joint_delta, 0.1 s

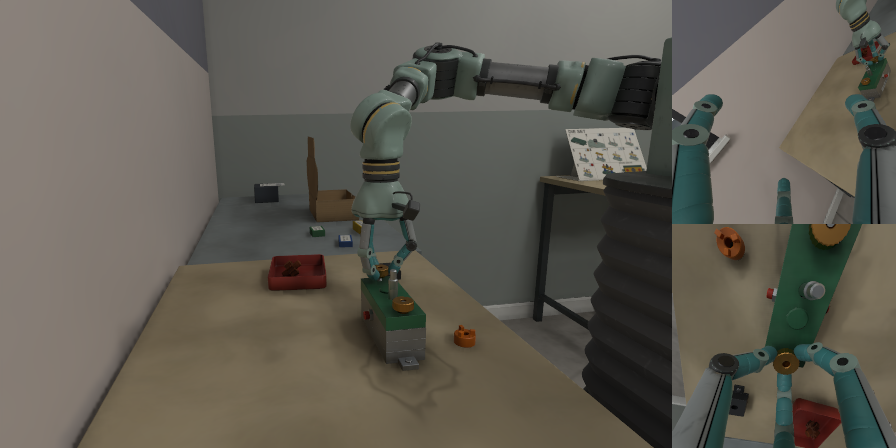R joints 104 37 -119 97 -104 82 -131, 518 -217 93, -1 0 -100, 96 -29 -1, 23, tips 0 -18 146, 19 11 147, -17 10 146. L joints -20 61 41 138 -97 44 -124, 417 309 325, 79 -61 -11, -61 -76 -21, 142, tips 0 82 147, 71 -41 147, -71 -41 147. Torso joints 423. Base. Camera 725 466 337, -18 -96 -23, -98 19 -2

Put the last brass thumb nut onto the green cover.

R497502501502497494504485t500516492i477486486m521490488 L500500500500500500499500 B500500500
